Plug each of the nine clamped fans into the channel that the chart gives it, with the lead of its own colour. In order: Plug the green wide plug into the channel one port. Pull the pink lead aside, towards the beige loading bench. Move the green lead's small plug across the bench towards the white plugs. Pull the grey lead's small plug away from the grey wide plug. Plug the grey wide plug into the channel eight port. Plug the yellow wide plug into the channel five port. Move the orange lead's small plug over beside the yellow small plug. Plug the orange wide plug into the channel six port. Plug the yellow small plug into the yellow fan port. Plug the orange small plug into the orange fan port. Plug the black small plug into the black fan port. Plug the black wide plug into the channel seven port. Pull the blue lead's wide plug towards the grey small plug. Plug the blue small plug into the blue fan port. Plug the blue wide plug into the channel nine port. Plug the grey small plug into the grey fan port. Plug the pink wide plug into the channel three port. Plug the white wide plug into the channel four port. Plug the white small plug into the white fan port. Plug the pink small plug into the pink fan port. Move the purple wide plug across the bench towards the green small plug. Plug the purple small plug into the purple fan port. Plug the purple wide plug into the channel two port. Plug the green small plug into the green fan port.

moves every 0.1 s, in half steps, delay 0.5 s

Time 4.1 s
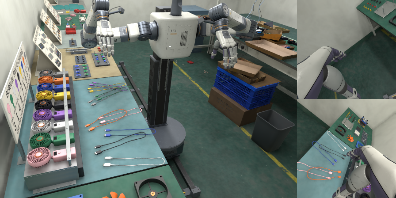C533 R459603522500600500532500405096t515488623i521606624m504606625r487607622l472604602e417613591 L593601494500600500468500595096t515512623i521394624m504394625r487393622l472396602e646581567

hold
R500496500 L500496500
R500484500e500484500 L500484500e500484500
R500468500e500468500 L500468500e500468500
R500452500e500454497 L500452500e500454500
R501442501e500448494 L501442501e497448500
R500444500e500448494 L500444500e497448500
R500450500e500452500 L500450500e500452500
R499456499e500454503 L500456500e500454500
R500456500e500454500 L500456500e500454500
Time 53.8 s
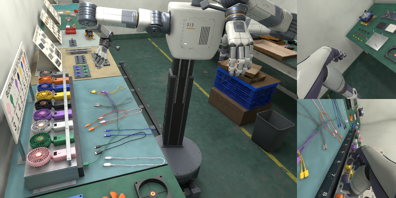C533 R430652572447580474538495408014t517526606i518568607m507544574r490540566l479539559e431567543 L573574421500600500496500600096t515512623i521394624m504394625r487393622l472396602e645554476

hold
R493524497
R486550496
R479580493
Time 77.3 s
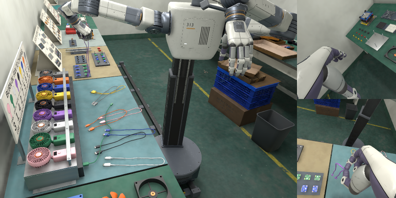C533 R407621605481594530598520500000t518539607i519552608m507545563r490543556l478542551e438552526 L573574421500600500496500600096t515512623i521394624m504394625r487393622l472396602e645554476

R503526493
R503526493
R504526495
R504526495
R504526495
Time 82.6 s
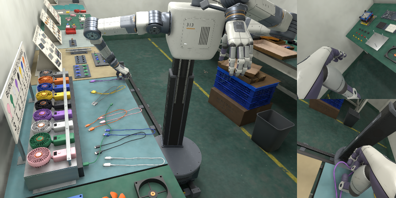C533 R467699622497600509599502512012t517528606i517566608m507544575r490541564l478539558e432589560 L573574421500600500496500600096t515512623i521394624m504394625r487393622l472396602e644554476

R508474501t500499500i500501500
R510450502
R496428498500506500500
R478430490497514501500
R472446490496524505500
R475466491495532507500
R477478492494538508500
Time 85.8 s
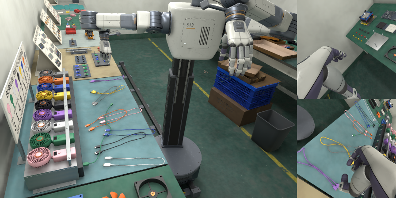C533 R438658611479598507539515409013t518527606i517567608m507544575r490540566l479539560e430577555 L573574421500600500496500600096t515512623i521394624m504394625r487393622l472396602e644554476

R463542440483520523500
R457544429480526526500
R454544421478532530500
R452542416477538532500
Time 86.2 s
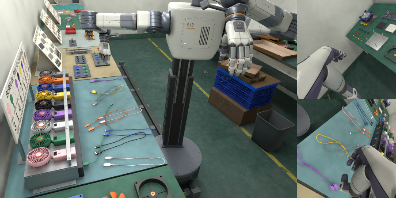C533 R436661607474597505535514407013t518527606i517567608m507544575r490540566l479539560e430577555 L573574421500600500496500600096t515512623i521394624m504394625r487393622l472396602e644554476

R449538412475542533500
R450532410473546532500
R453526412472552529500
R458520416474556526500
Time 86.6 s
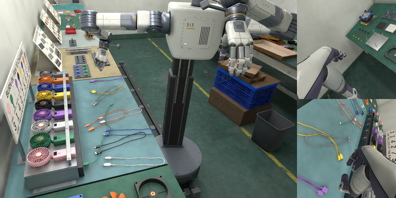C533 R428669595460592499519507402013t518527606i517567608m507544575r490540566l479539560e430578554 L573574421500600500496500600096t515512623i521394624m504394625r487393622l472396602e644554476

R466516422473560521500
R476512426475564517500
R487510431476568511500
R499508438476568505500e500496491
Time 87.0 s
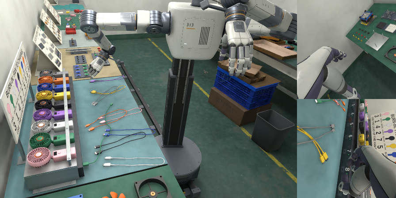C533 R417675578441581499490491401013t518527606i517567608m507544575r490540566l479539560e430578552 L573574421500600500496500600096t515512623i521394624m504394625r487393622l472396602e644554476

R514508443476566500500e501496494
R528508447478566495500
R542508449481564488500e500494504 Le498500499
R553504449483562484500e499490506
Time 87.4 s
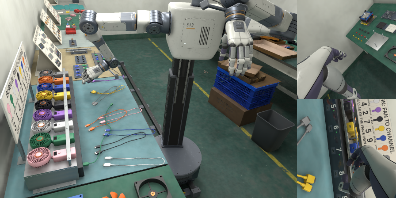C533 R411678564433573512454471416013t518527606i517567608m507544575r490540566l479539560e430578551 L573574421500600500496500600096t515512623i521394624m504394625r487393622l472396602e644554476

R567502446482562477500
R587500435480570472500
R600494430479570467500
R593490438486554468500
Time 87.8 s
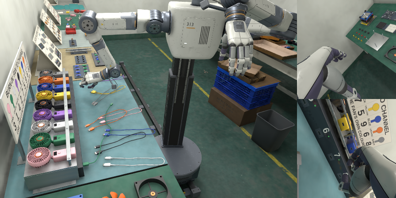C533 R414680554442577528423461448013t518527606i517567608m507544575r490540566l479539560e430577549 L573574421500600500496500600096t515512623i521394624m504394625r487393622l472396602e645553476

R575488454492538473500
R569486458491530474500
R566486463493526475500
R557484468494522478500
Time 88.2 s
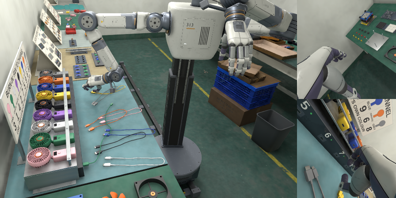C533 R426681545465586536407469483013t518527606i517567608m507544575r490540566l479539560e430576549 L573574421500600500496500600096t515512623i521394624m504394625r487393622l472396602e644554476

R551484474495518481500
R539486480496514485500
R529490484498508490500e499502506 Le500498500
R517494492499506493500
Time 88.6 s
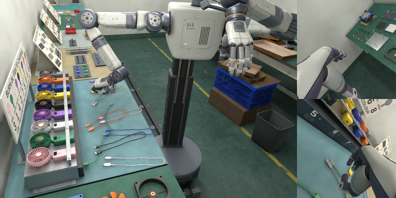C533 R442679536490593536401486509013t518527606i517567608m507544575r490540566l479539560e430575549 L573574421500600500496500600096t515512623i521394624m504394625r487393622l472396602e644554476

hold
hold
hold
hold
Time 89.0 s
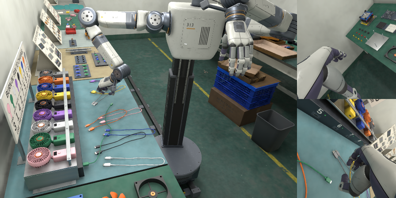C533 R452676531505594534402498520013t518527606i517567608m507544575r490540566l479539560e430574549 L573574421500600500496500600096t515512623i521394624m504394625r487393622l472396602e644554476

R500514500t500501500i500498500m500500499
R500526500t500504499i501496499m500500498r500500498l500501499
R500536500t500501500i500499500m499500500r500501500l500501500
R500534500t500503499i500497499m500500499r500500499l500500499
R500522500t500499501i500501501m500500501r500500501l500500501
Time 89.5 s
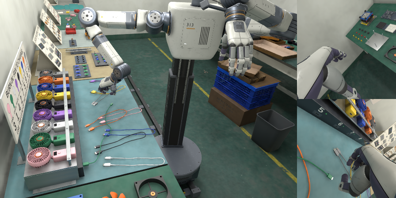C533 R454675531508594533402500522013t518527606i517567608m507544575r490540566l479539560e430574550 L573574421500600500496500600096t515512623i521394624m504394625r487393622l472396602e645554476

R500510500
hold
hold
hold
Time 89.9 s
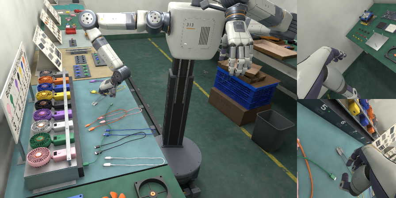C533 R453681531508594533402500522009t518530606i518564607m506544574r490541565l478540559e431578547 L573574421500600500496500600096t515512623i521394624m504394625r487393622l472396602e645554476

R503522503
R508546508
R510568511
R508572512
R507564509
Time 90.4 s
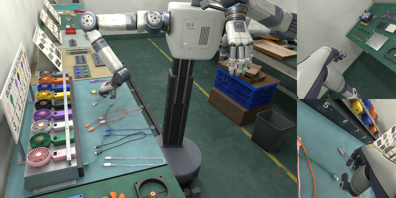C533 R454682531508594533402500522010t518529607i518565608m506544574r490540566l478540560e431579547 L573574421500600500496500600096t515512623i521394624m504394625r487393622l472396602e645554476

R504548506
R501526503
hold
R502508501500500500500
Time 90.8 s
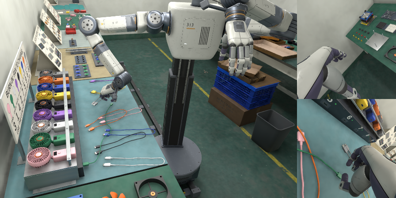C533 R455689532508594533402500522010t518529607i518565608m506544574r490540566l478540560e431584544 L573574421500600500496500600096t515512623i521394624m504394625r487393622l472396602e645554476

Ri499501501
hold
Rt500505500i500496501
hold
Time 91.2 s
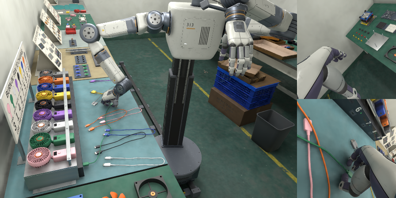C533 R455699533507594533402500522010t517529606i518565607m506544574r490540566l478540560e433591540 L573574421500600500496500600096t515512623i521394624m504394625r487393622l472396602e645554476

hold
R502508501i500496501
hold
Rt500498500i500496501
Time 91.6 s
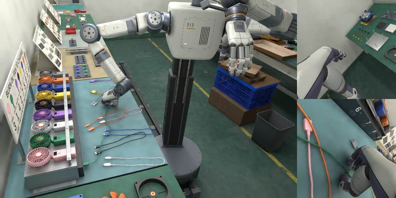C533 R455699533507594533402499522010t517529606i518565606m506544574r490540566l478540560e433591540 L573574421500600500496500600096t515512623i521394624m504394625r487393622l472396602e645554476

Rt500496500
hold
Ri500496501
Rt501501500i500500501
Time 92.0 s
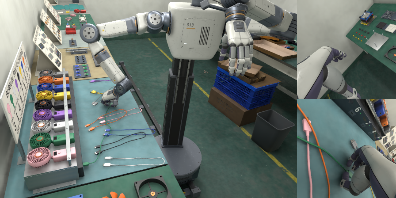C533 R455699533507594533402499522004t517533606i518563607m506544574r490540566l478540560e433591540 L573574421500600500496500600096t515512623i521394624m504394625r487393622l472396602e645554476

Rt501506499i500496499m500500497r500500498l501500498
Rt501509497i501493497r500500497
R505502498t501508497m500500497r500500497l501500497
R504490500t501505498i501493498m500500497r500500497
R503474499t501503500i501496500m500500497r500500497l500500498
R500458500t500503500i500497500m500500497r500500497l500500498
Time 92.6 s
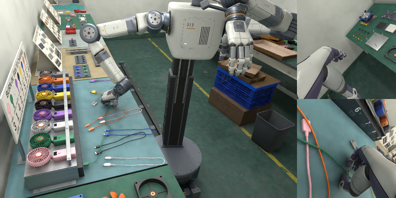C533 R455699534506594533403499522007t517531605i518562606m506544574r490540566l478540560e433591540 L573574421500600500496500600096t515512623i521394624m504394625r487393622l472396602e645554476

R500462500t500503499i500497500m500500497r500500497l500500498
R500478500t499500503i499499504m500500506r500500505l500499504
Rt499500503
Rt499502502i500498502l500500504
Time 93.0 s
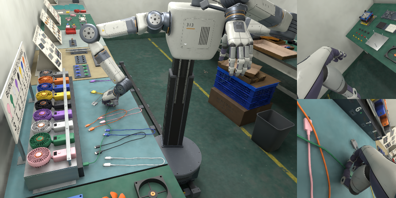C533 R455698533507594533402500522000t518540603i519554604m507544570r490540562l479540557e433591540 L573574421500600500496500600096t515512623i521394624m504394625r487393622l472396602e645554476

Rt500501500i500498499
R500500500t501505497i501495497m500500498r500500499l500501499
Rt501502499i501497499m500500497r500500497l501500497
Rm500500497l501500497
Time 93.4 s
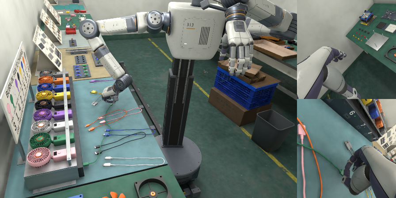C533 R455692533507594533402500522000t518540606i519553608m507543572r490540564l479539558e432586543 L573573421500600500496500600096t515512623i521394624m504394625r487393622l472396602e644554476

Ri500498499m500500497r500500497
Rm500500497r500501498l500501498
hold
hold
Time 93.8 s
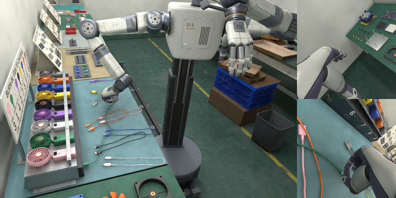C533 R455692533507594533402500522000t517541606i519552608m507544573r490540565l479539559e432586543 L573574421500600500496500600096t515512623i521394624m504394625r487393622l472396602e644554476

Rt500501499i500499499m499500500
Rt500495500i500506500m500500502r500500502l500500502
Rt500489501i499512500m500500502r499501503l500500503
Rt500489500i498512500m500500502r499501503
Rt500493500i499507500m500500504r500500502l500500502
Rm500500504l500499501
Rm500500502r500499501
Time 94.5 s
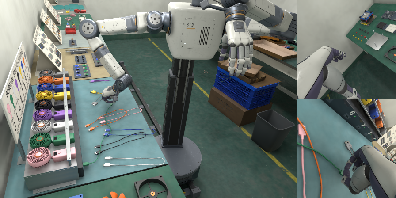C533 R455692533507594533402500522000t518540606i519553608m506544568r490541561l479540555e432586543 L573574421500600500496500600096t515512623i521394624m504394625r487393622l472396602e645554476

Rm500500501r500499501l500499501
hold
Rr500500501
Rl501500500
